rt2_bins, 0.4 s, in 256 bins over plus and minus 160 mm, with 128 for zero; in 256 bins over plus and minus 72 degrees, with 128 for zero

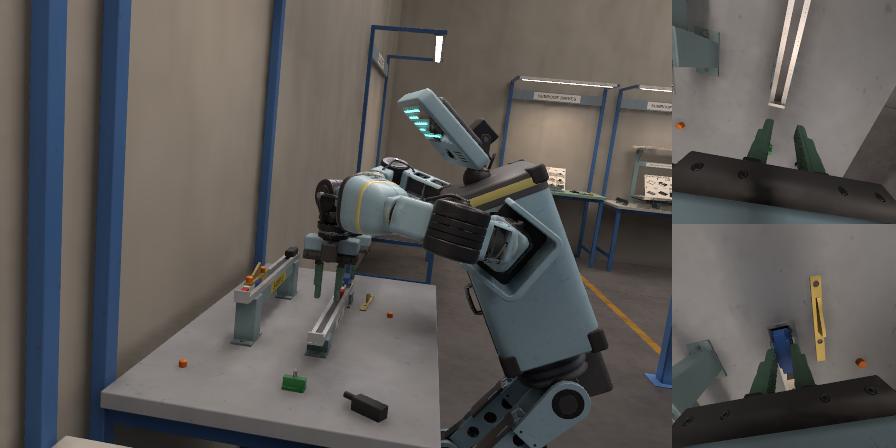R 435 -119 82, 1 0 -100, -100 1 -1, 20. L 421 358 153, 0 0 -100, -100 1 0, 30. Base. Camera 253 1568 501, 13 -98 -16, -98 -15 10

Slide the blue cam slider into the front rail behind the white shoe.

0 127 129 117 128 128 128 255 128 128 128 128 128 128 186 128 128 128
